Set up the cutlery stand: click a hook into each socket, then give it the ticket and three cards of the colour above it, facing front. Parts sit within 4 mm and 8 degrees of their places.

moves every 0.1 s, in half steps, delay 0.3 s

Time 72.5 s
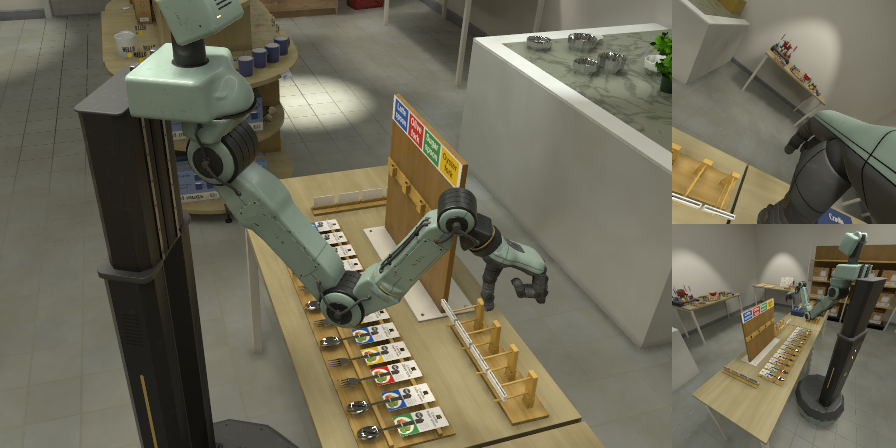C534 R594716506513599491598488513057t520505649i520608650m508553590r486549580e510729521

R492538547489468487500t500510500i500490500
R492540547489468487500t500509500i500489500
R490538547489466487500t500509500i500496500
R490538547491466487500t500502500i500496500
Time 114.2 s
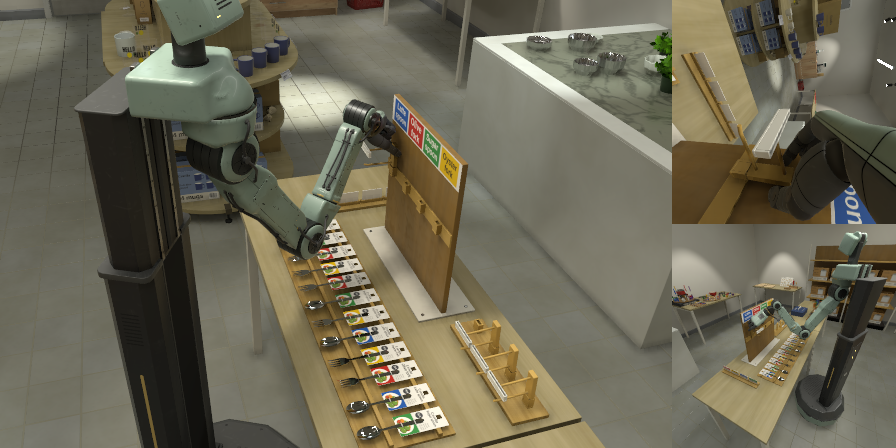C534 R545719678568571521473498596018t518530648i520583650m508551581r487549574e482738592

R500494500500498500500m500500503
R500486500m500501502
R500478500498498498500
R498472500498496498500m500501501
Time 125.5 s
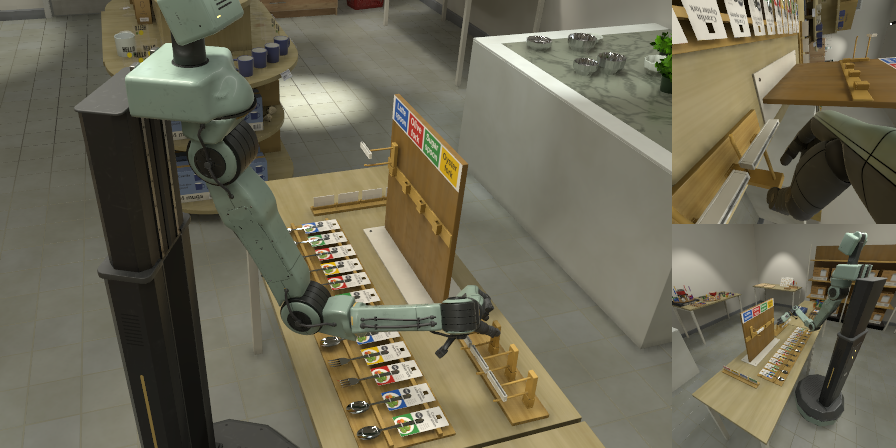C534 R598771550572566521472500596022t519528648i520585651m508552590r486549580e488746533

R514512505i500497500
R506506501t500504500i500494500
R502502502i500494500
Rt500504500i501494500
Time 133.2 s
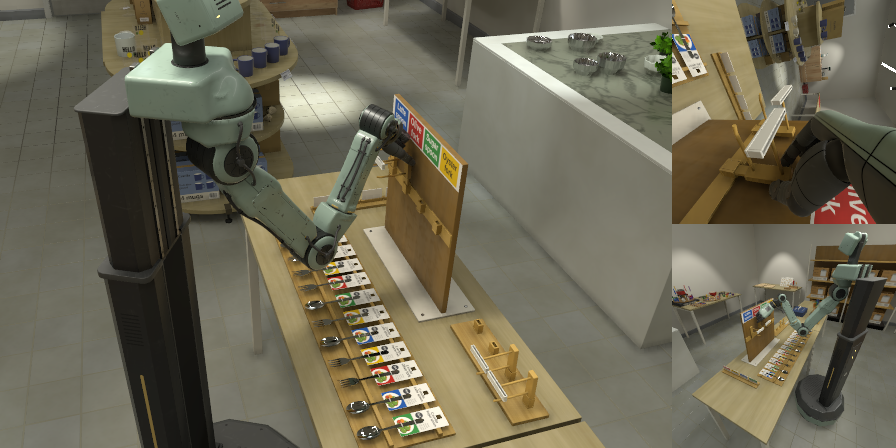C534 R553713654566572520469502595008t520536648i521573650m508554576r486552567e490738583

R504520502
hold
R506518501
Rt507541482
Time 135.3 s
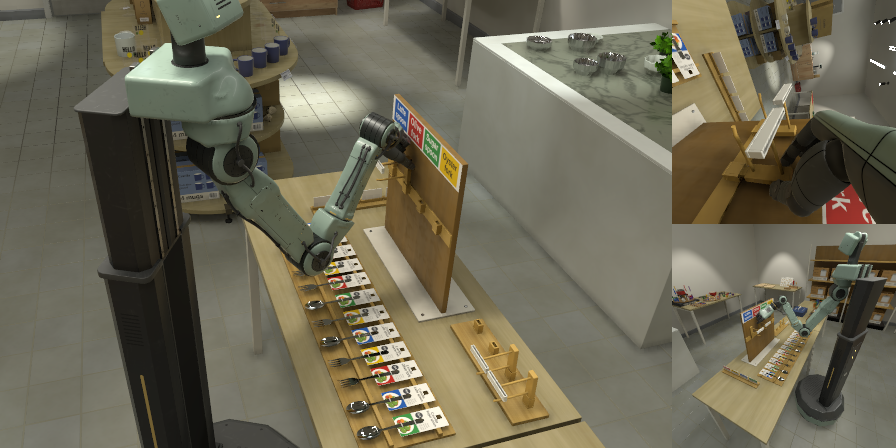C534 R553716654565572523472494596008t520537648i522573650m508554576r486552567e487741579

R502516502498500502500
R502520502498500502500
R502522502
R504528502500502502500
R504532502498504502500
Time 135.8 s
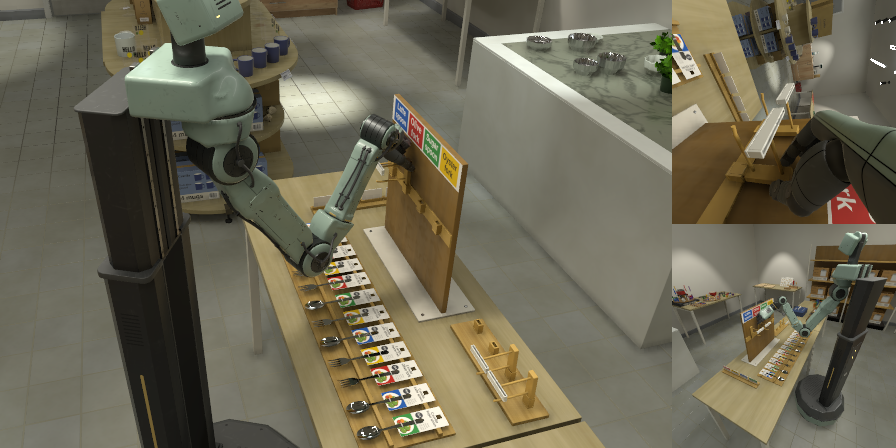C534 R553718653565573523472495596008t520537648i522573650m508554576r486552567e487742579

R504536502t507541481
hold
hold
hold
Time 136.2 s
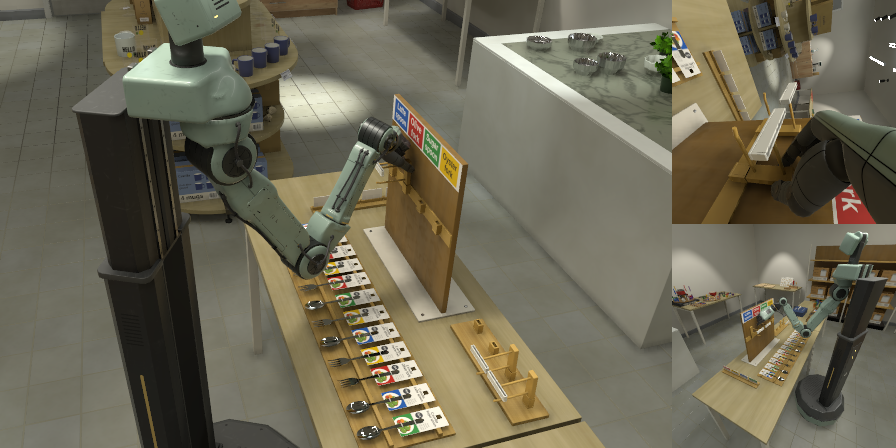C534 R553719653566572522474494596008t517538647i521574650m508554576r486552567e485743578

R508526503
R506522503
R504514502498498502500
R502508502
R502502500498500500500
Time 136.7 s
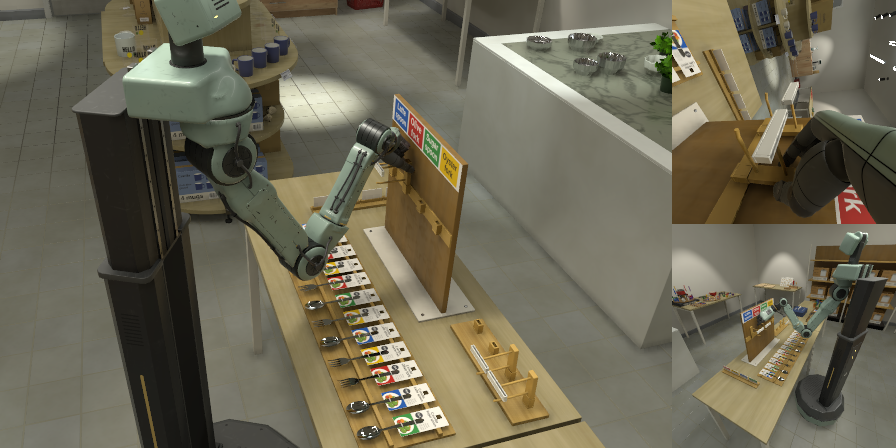C534 R552720653566572522475494597007t515538647i521574650m508554576r486552567e484743578

R500498500500500500500
R498498500
hold
hold
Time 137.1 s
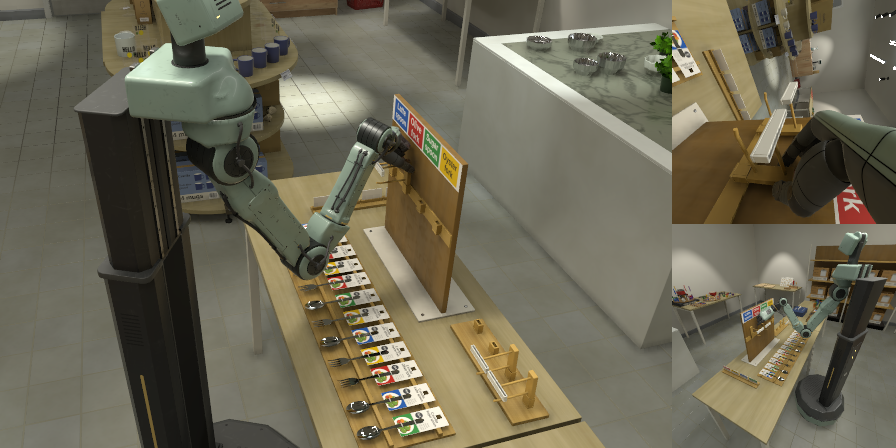C534 R553719653566572521475494597007t516538647i521574650m508554576r486552567e485743578

R498500500t504522493i504475491
R498502500t500501500i500499500
Rt500499500i500501500
hold
Rt501500499i500500499
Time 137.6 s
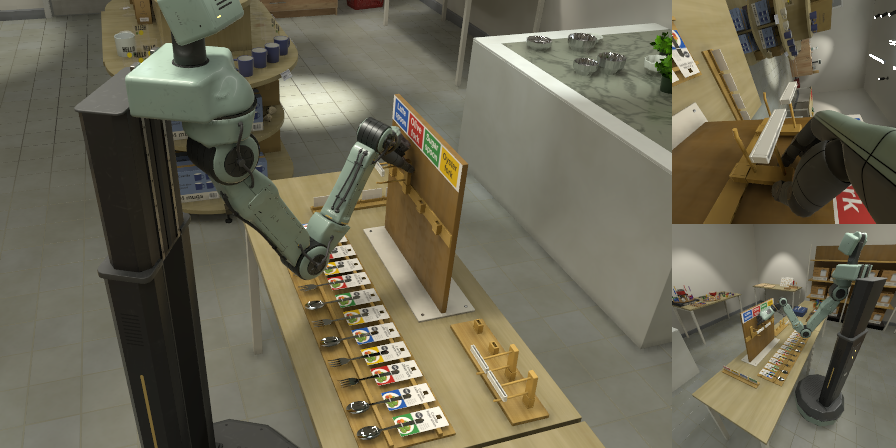C534 R553719653566572522475494597008t516537647i522574651m508554576r486552567e485743578

Ri500501500
Rt501497500i499505500m500500501r500500501
Rt502493501i498508500m500499506r500498505
R494492497t504491501m500499507r500499506
R487484493t503496501i499503499m500500507r500499506
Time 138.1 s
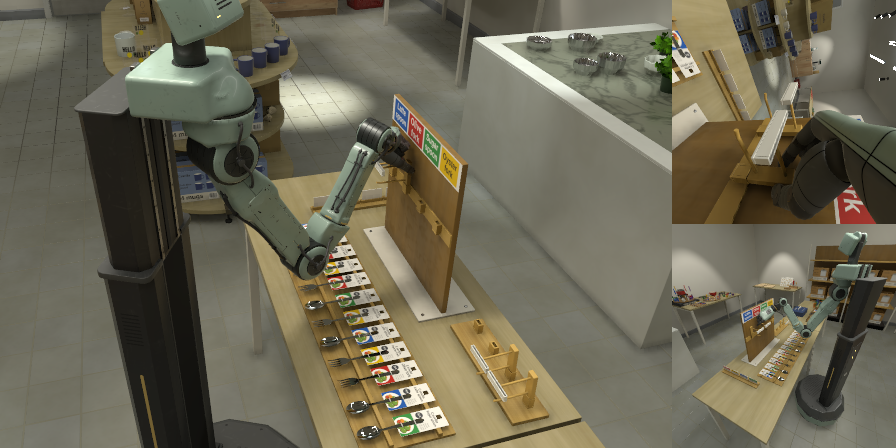C534 R552719653566572522475494597012t516534647i522577651m508554576r486552567e484743578

R480476480500500498500m500500503r500499506
R481470464t500502501m500500503r500498505
R494478436502500496500m499500503r500498504
R510490413501500494500t500501500
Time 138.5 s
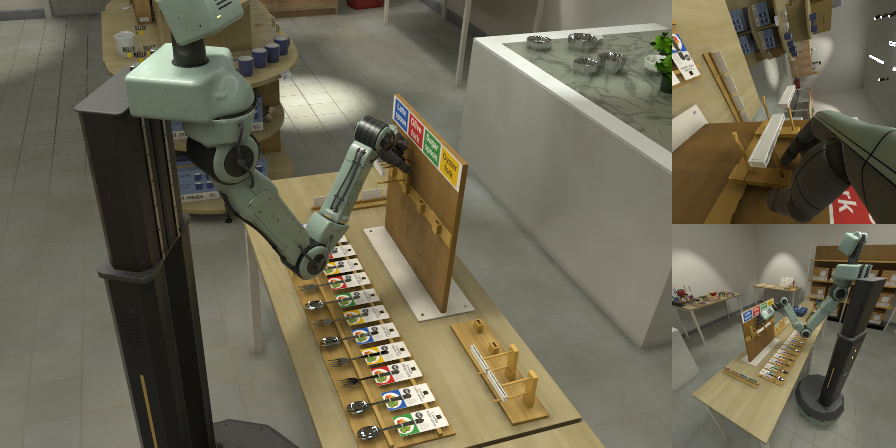C534 R550717652566572522475494597023t519527648i520584650m508553583r486550574e485743578

R521498398501502492500m500500503
R526502393501502492500r500500501
R528504391501502492500m500500502
R528502391501500492500m500500502
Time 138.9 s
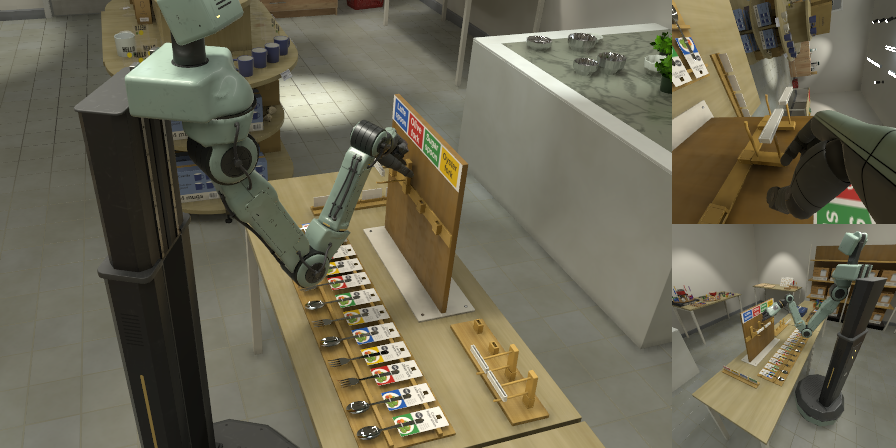C534 R550713637569569523475494597021t519529649i520584650m508553586r486548579e485745573

R528506393501500494500
R530512395499502494500
R535524400
R539536406498502498500
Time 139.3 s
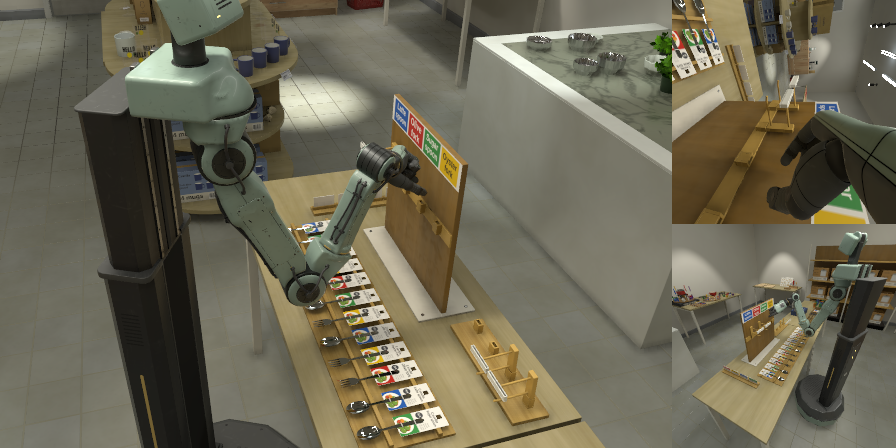C534 R556713613573564524474493596021t519529649i520584650m508553589r486548580e484748559

R542548414498500498500
R545556418498500500500
R545562419496500502500
R545562419
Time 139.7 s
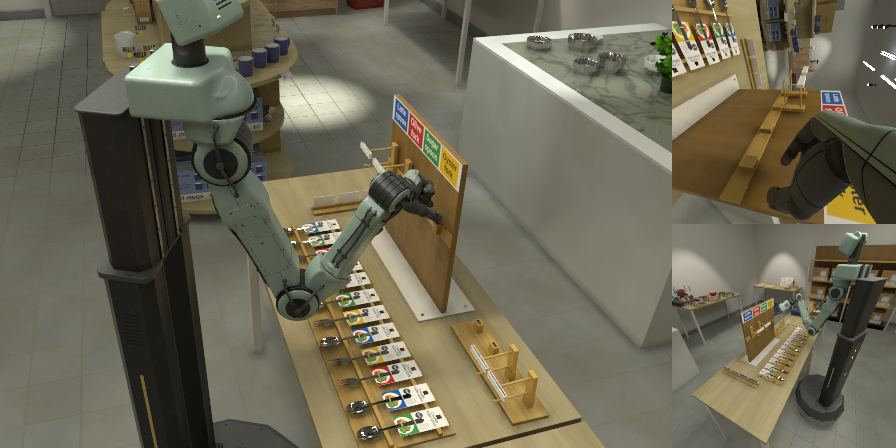C534 R564719592575562524475494597021t519529649i520584650m508553589r486548580e482750548

R545562419496500500500
R545562419
R545560421496502502500
R545560421496500502500
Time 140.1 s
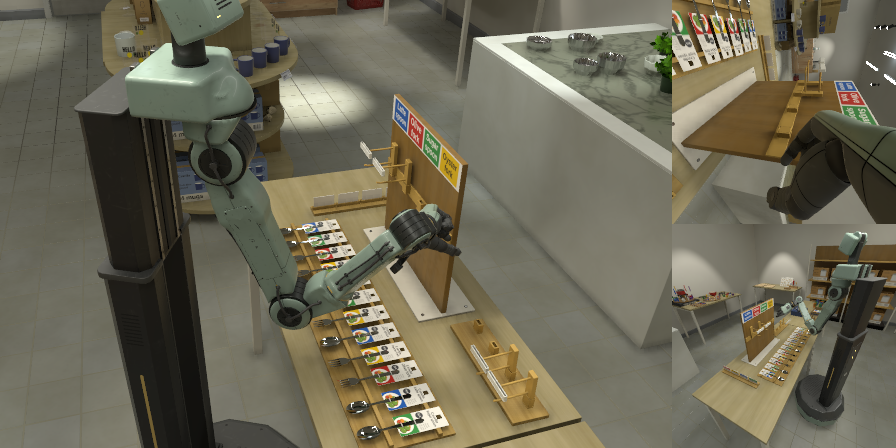C534 R575732574574563523474495596021t519529649i520584650m508553589r486548580e480750541

R545560421496500500500
R543560420496502500500
R545560419496500502500
R545560421496500502500
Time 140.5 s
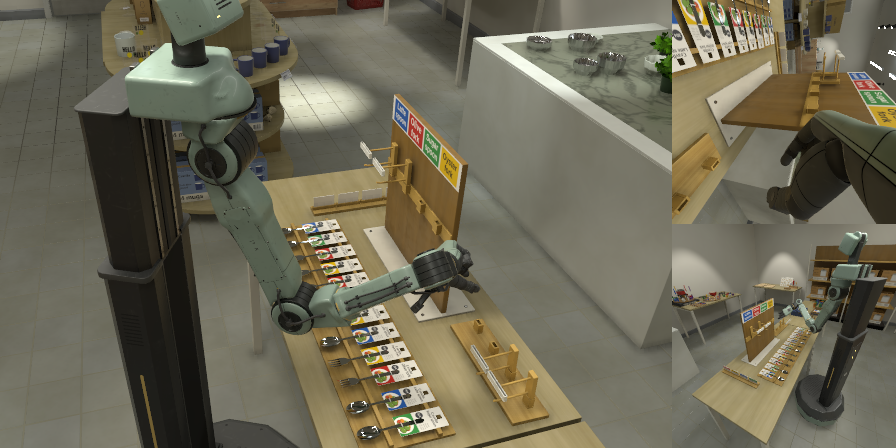C534 R585746556573564523473497596021t519529649i520584650m508553589r486548580e482749536

R545560421494500501500
R543560426
R544554450
R540544476498502502500
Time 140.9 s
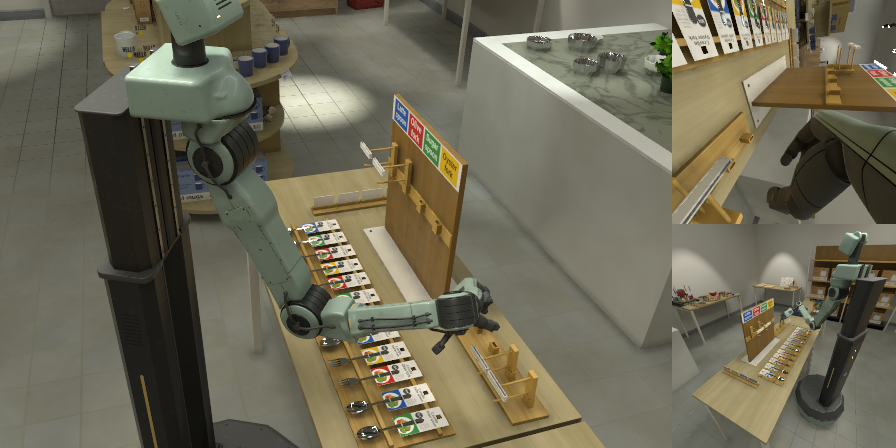C534 R595760539573565522472498596021t519529649i520584650m508553589r486548580e488745529

R526524494
hold
hold
hold
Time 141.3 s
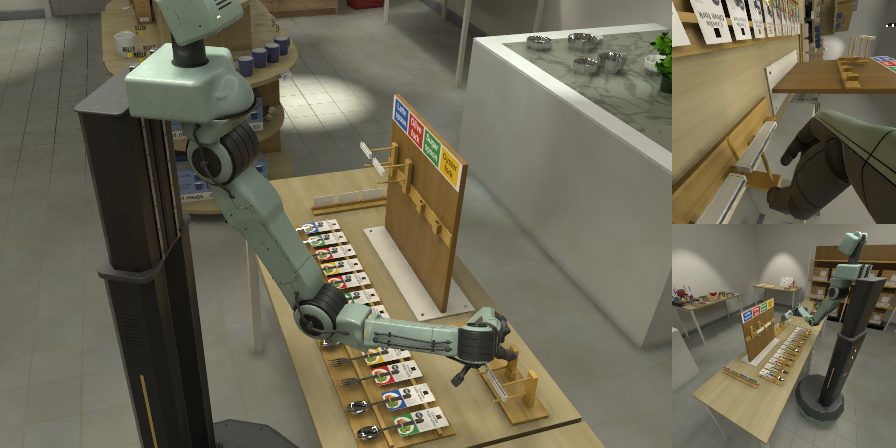C534 R604771529572566522472499596021t519529649i520584650m508553589r486548580e496740523

hold
hold
R512512503
R523522506
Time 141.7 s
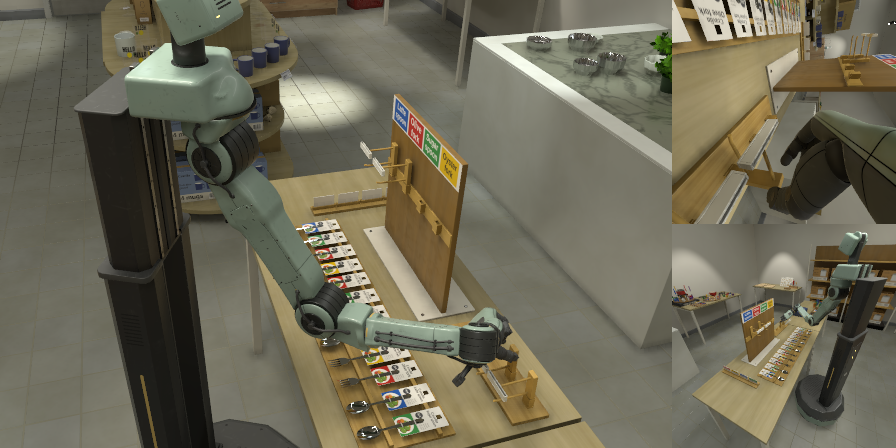C534 R604771529572566521472500596021t519529649i520584650m508553589r486548580e497740523

R520518504
R512510503t500501500
R508504501t500505500i500496500
hold
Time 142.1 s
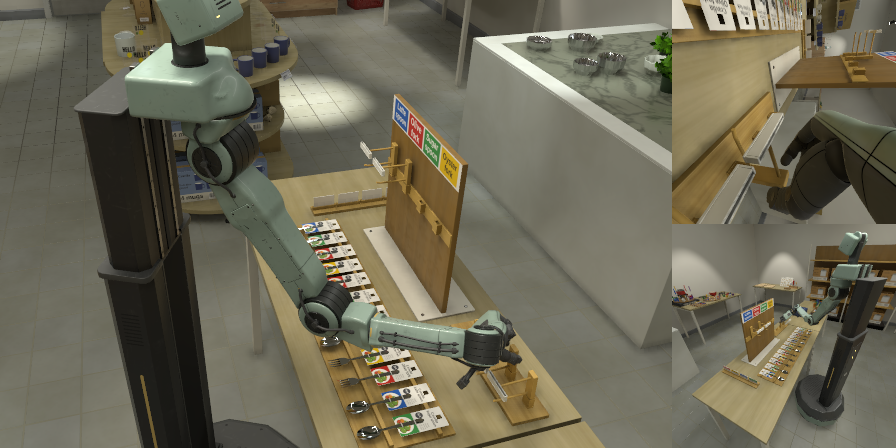C534 R607774530572566521472499596021t519529649i520584650m508553589r486548580e499738523

Rt500504500i500496500
Rt500504500i501496500
Ri501496500
Rt500503500i501496500
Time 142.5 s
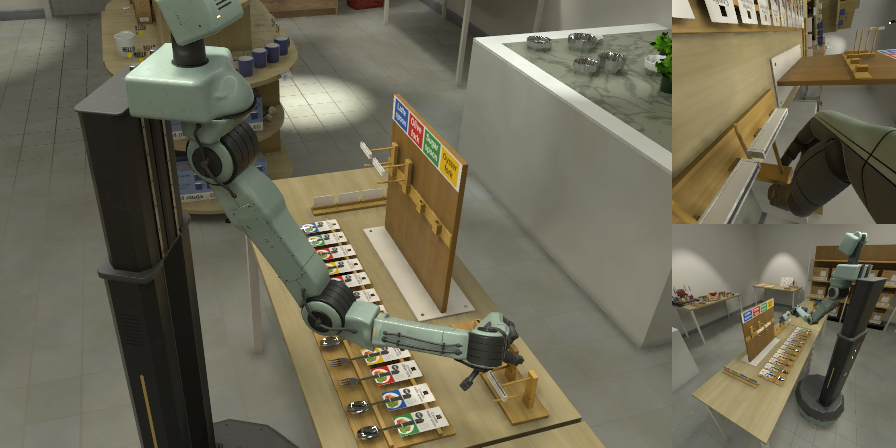C534 R609775530572566521473500596015t520533649i520581650m508553589r486548580e500737523

Rt500504500i500496500
Rt500507498i500493498m500500499r500500499
R502496502498500502500t502524492i503477492m500500496r500501497
R504488502499500506500t505539482i507463482r500500496
R506474501501500510500t505542480i508460480m500500496r500500496
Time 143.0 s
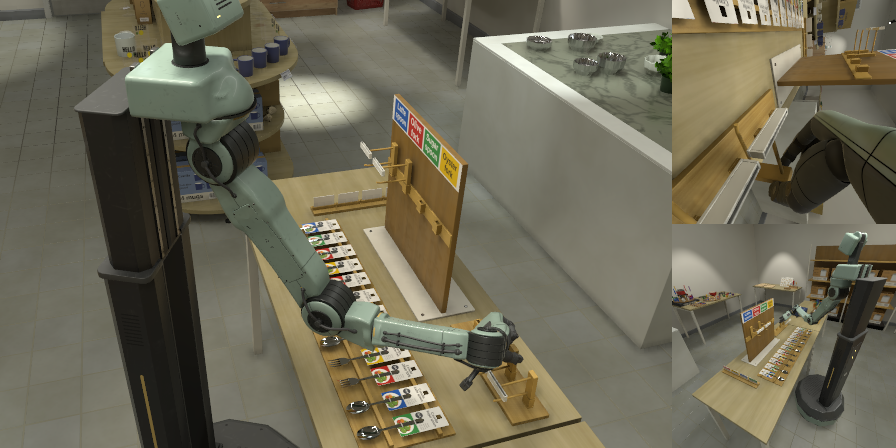C534 R609775530572566521473500596010t520536649i521577650m508553590r486548580e500737523

R508462503501502514500t505542480i508459479m500500496r500500497
R504440504501502512500m500500496r500500497
R497422508501500506500t506541480i508458479m500500496r500501497
R482420526m500500496r500501497
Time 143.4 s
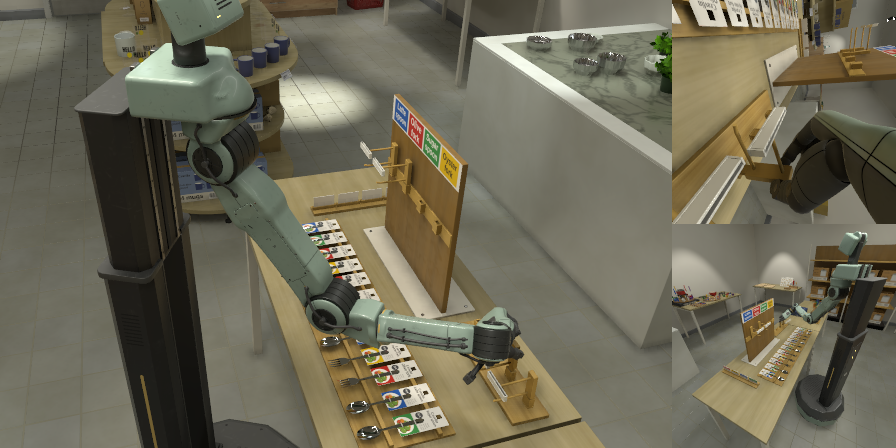C534 R610772531568570521473498596006t519539648i521576650m508553585r486548575e502736522

R466430545502500502500m500500496r500501497
R452444565504500502500
R443452578506498501500t508541480m500501497r500501497
R439456582506498501500
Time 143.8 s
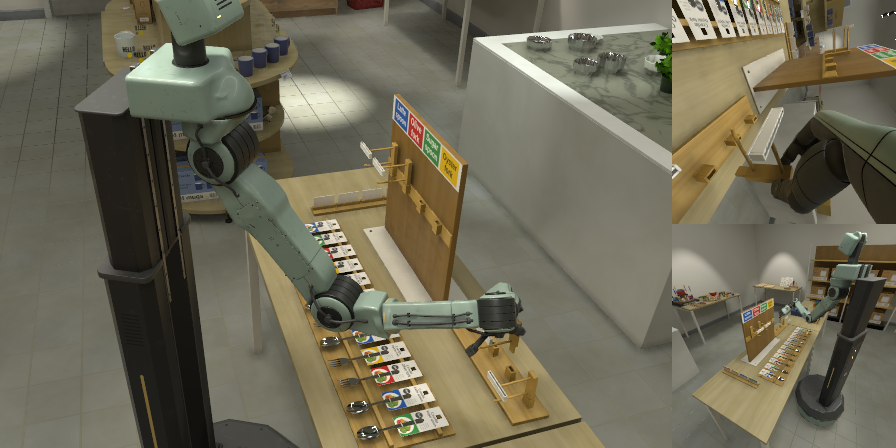C534 R607756535565573520474497596006t518539648i521576650m508553580r486550571e505734523

R439456582506498501500
R439454582506498501500r500501499
R439454582506498501500
R439456582506498501500
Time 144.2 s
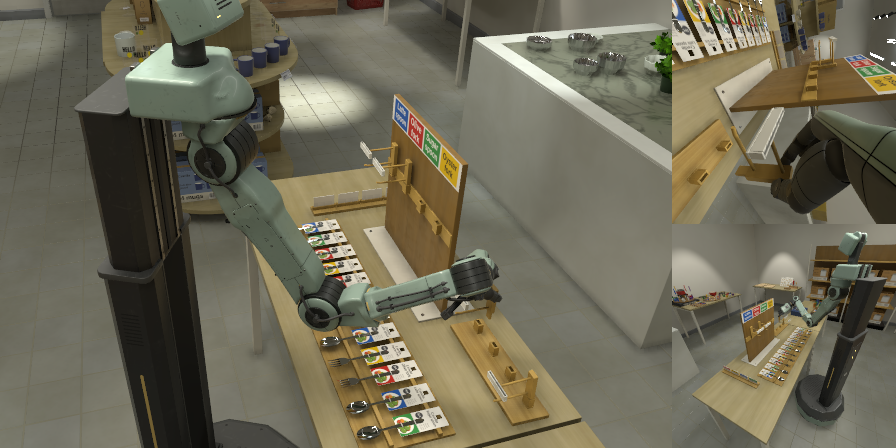C534 R595744551565573523474494596007t519539648i521576650m508554576r486551568e498741530

R439456582508498503500
R439454582
R441454582506500501500
R446456583508498501500
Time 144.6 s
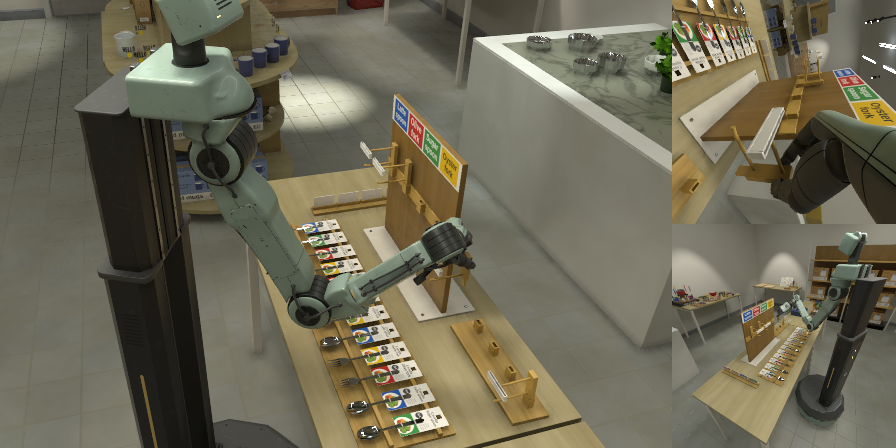C534 R581734569564573526473490596007t519539648i521576650m508554576r486551568e491745537

R448458587508498503500
R454458589508498503500
R460460592508498501500
R465460596508498501500
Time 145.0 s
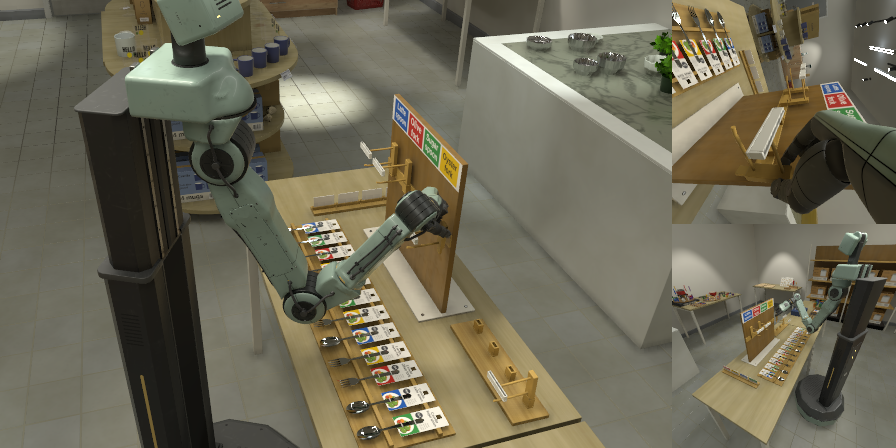C534 R568724588563572529473485595007t519539648i521576650m508554576r486551567e487748543

R467462596510498503500
R476466587510498501500
R489474573508498501500
R511488553
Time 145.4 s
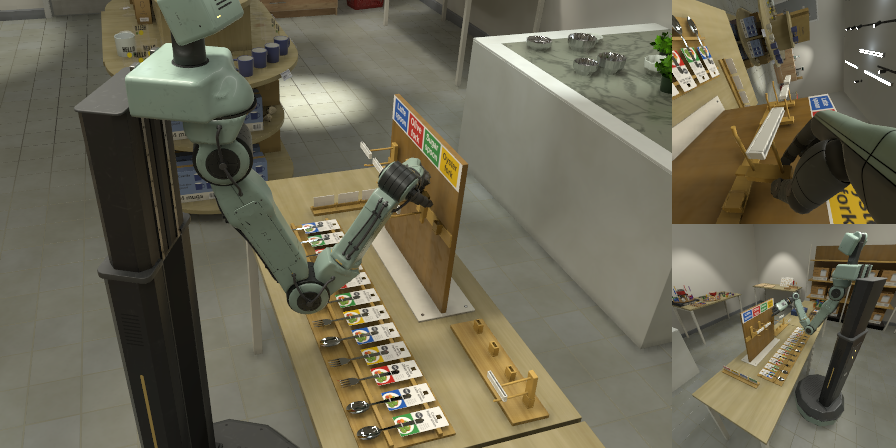C534 R559715608561572533473480594007t519539648i521576650m508554576r486551567e487747552

R527500534
R528504517
R521504506
R512500501
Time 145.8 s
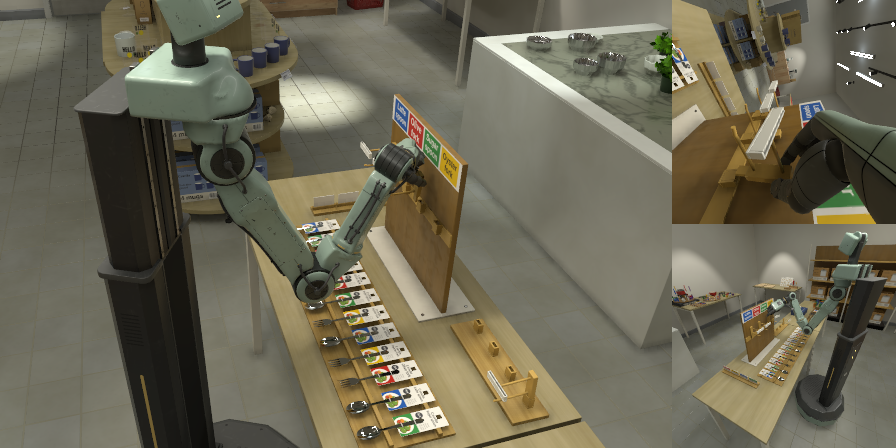C534 R558711623560571536473475593007t519539648i521576650m508554576r486551567e489745559

hold
hold
hold
R502504498
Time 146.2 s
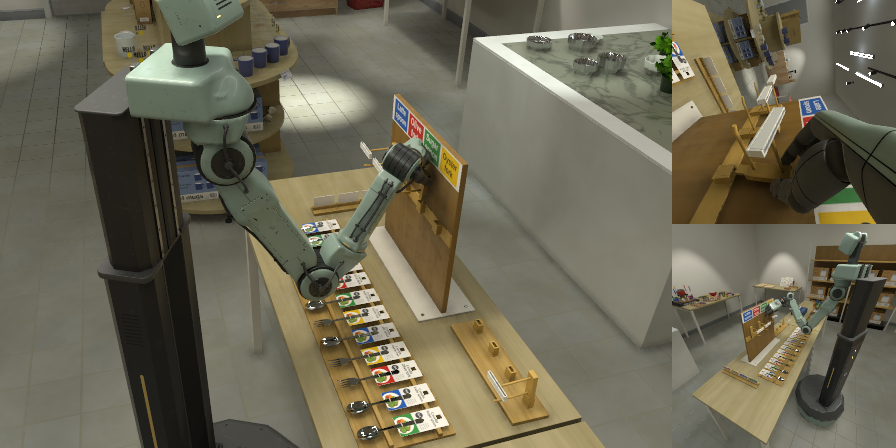C534 R562711625560571537473475593007t520539648i521576650m508554576r486551567e491744560

R504508498502500500500
R504510498
R504510498
R504510500496500500500
R502510502490500499500
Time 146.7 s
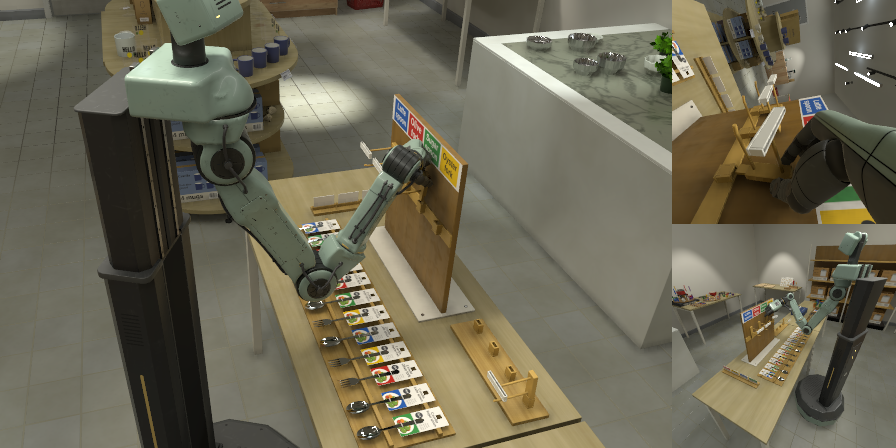C534 R562712624560571537473474593007t520540648i521576650m508554576r486551567e491745560

R499508510482500496500
R498508520477498492500
R496508522477498492500
R496508518479500494500
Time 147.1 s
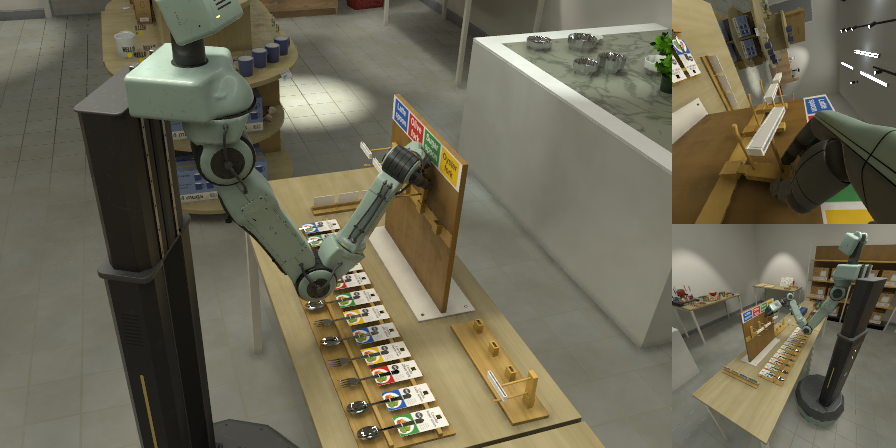C534 R562714624561572533473480594007t520540648i521576650m508554576r486551567e490745560

R499506512
hold
hold
R502506502498498500500
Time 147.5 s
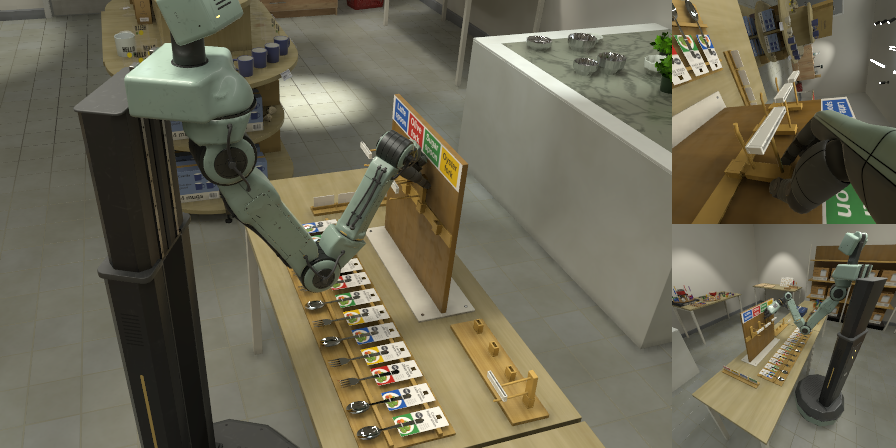C534 R561716628565573522472496596007t521539648i521576650m508554576r486551567e492743566

R502510502496496500500
R502516504
R502520502498500500500
R504522502500502500500
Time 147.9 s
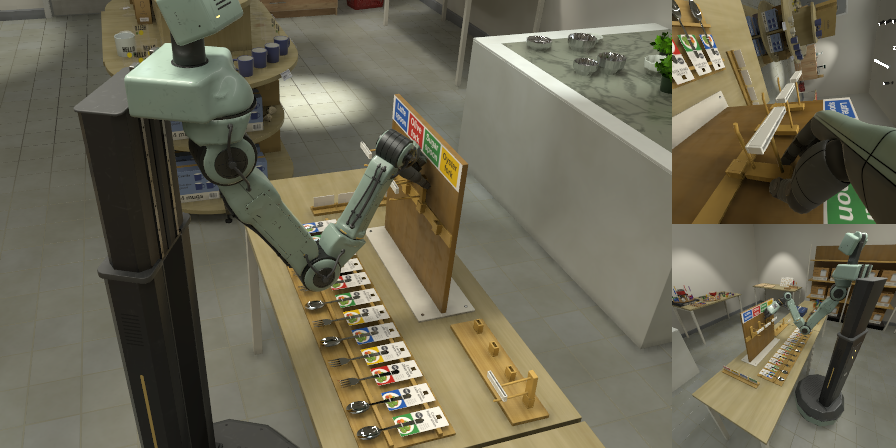C534 R561717628565573522471497596007t521539648i521576650m508554576r486551567e492743567

R504528502500504502500
R504532502
R506534503496502504500
R506532503
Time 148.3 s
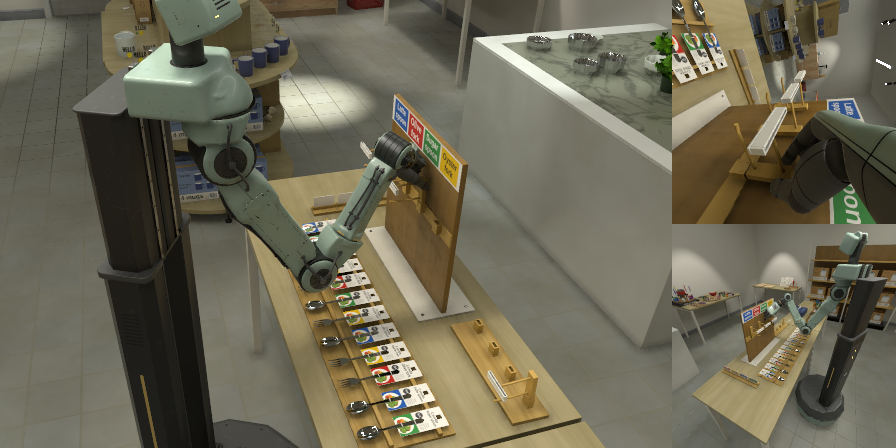C534 R561718628566572521472498596006t519540648i521576650m508554576r486551567e491743567

R508530503t508540481
hold
hold
R508526503
R508522503498498502500
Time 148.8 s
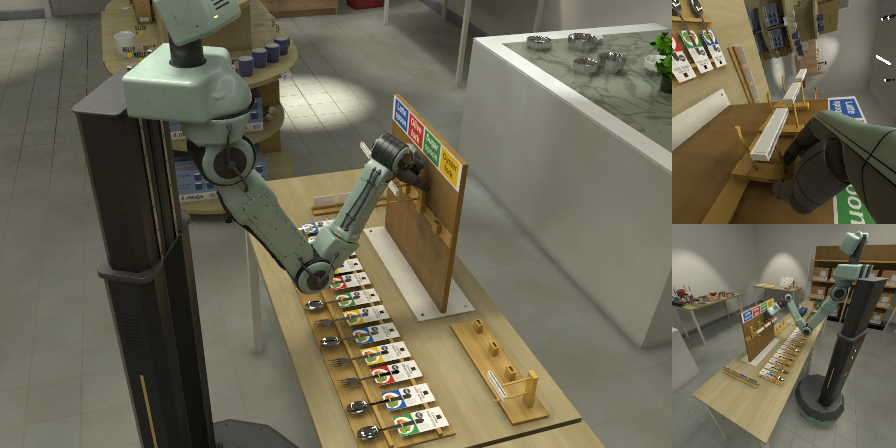C534 R560719628566572520474498596006t516540647i521577650m508554576r486551567e489744566

R506514501
R504508502498500502500
R502502502498500500500
R500498500
R500498500
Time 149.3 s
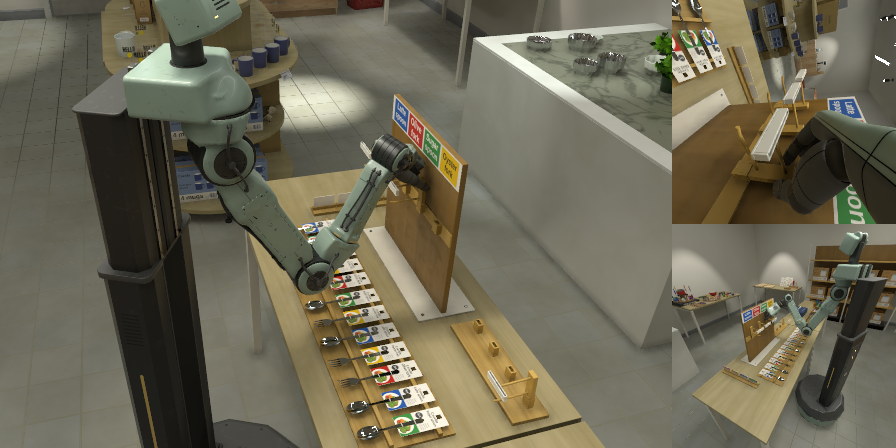C534 R560719628566572520474497596006t516540647i521577650m508554576r486551567e489745566

hold
hold
R500500500t503522492i503477492
R500502500t499500500i500499500
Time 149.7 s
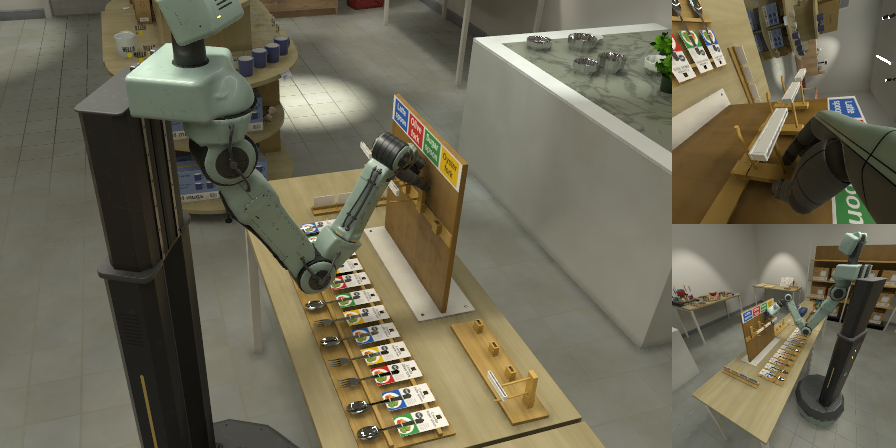C534 R561719628566572520474498596006t517540647i521577650m508554576r486551567e489744567

Rt500499500i500501500
hold
Rt501500500i500500499
Ri500501500
Rt500496500i500504500m500500501r500500501
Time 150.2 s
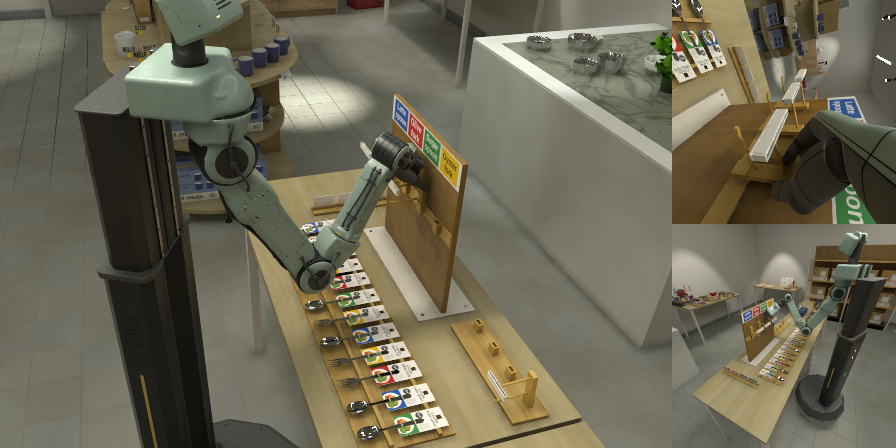C534 R560719628566572520474498596009t517538648i520578650m508554576r486551567e489744566

R498500500t501490500i499507500m500499506r500498505
R494494499t502489500i499505500m500498509r500499506
R487486495t502494501i500502500m500498509r500499506
R480476482502500498500t501499501i500499500m500500503r500499506
R479472466502502498500i500498500m500500503r500499505
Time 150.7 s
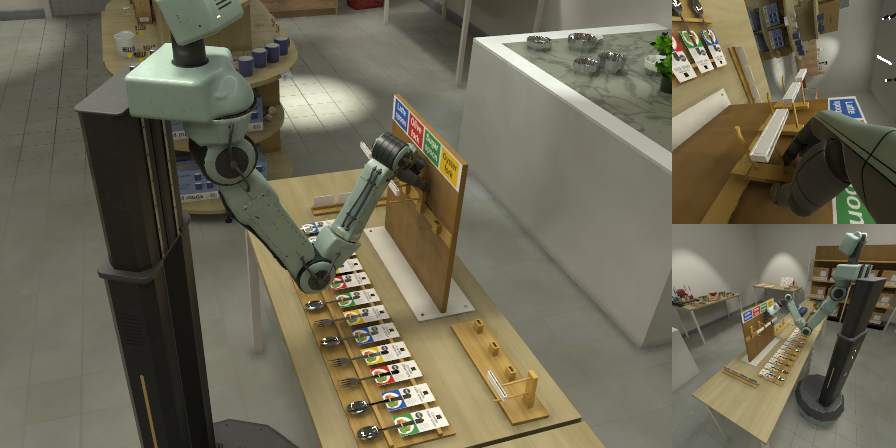C534 R560719628566572520474498596016t517533648i520583650m508554578r486551569e489744566

R490478441502502496500t500501500m499500503r500499504
R505488419503502494500
R515498402503504492500t500501500m500501502
R520500396503506490500
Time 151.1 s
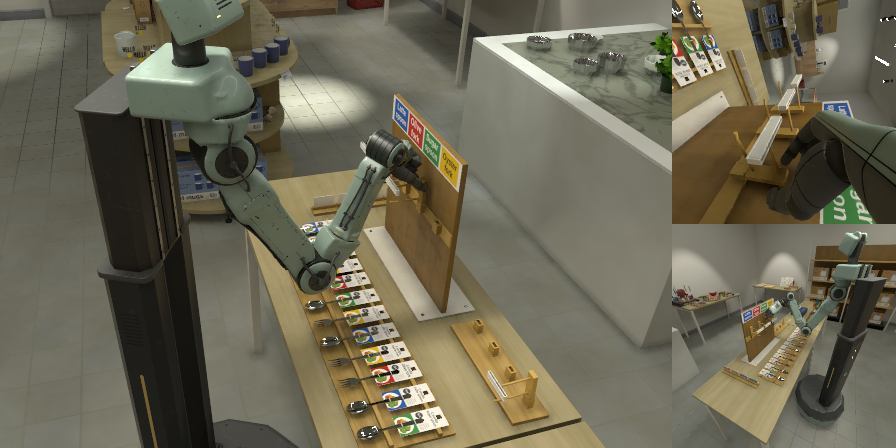C534 R557714624567571520474497597022t519528649i520585650m508552586r486549577e490744565

R522502393503506490500
R522504395503504490500m500500501
R527512399501504492500
R531524403501502494500
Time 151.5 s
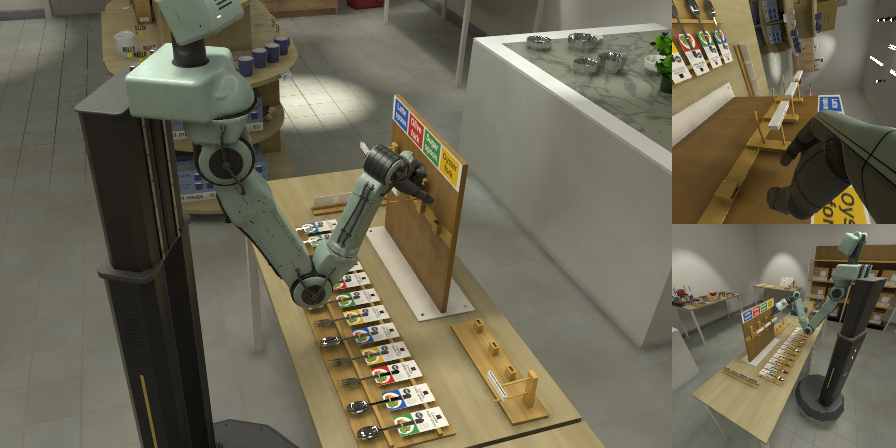C534 R559712604572566520476496597021t519529649i520584650m508552589r486548579e488747555

R536536408
R540546414
R543554420496500500500
R545558421496500502500
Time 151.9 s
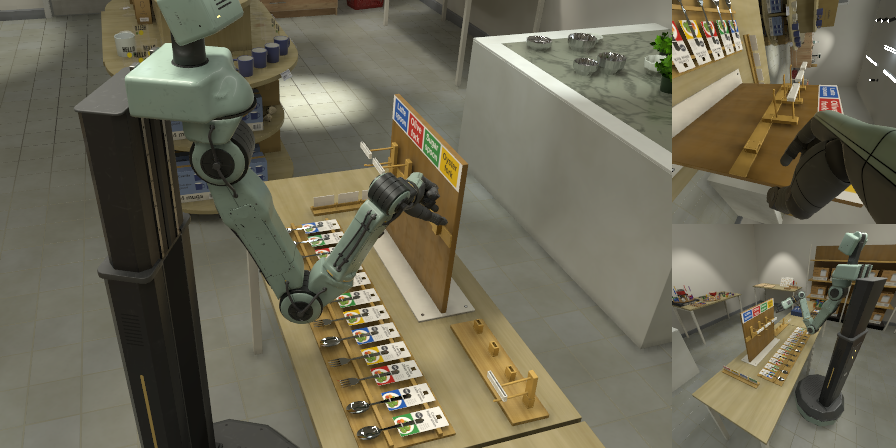C534 R565715581577561520478495597020t519529649i520584650m508552589r486548579e484749543

R545558421496500502500
R545558421496500502500
R545558421496498502500
R543558422
